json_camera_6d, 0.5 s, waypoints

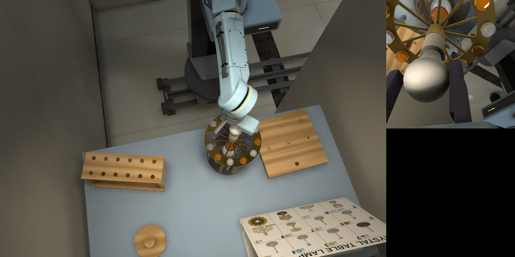R 115 -12 932, 2 34 94, -86 -48 19, 56. Base. Camera 1947, -2 -35 -94
{"arm": {"position": [0.115, -0.012, 0.932], "rotation": [-0.511, 0.811, -0.284, -0.859, -0.476, 0.187], "gripper": 0.056}, "base": [0.000, 0.000, 0.000]}

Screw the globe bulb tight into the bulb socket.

{"arm": {"position": [0.116, -0.012, 0.931], "rotation": [-0.514, 0.810, -0.285, -0.858, -0.478, 0.188], "gripper": 0.040}, "base": [0.000, 0.000, 0.000]}
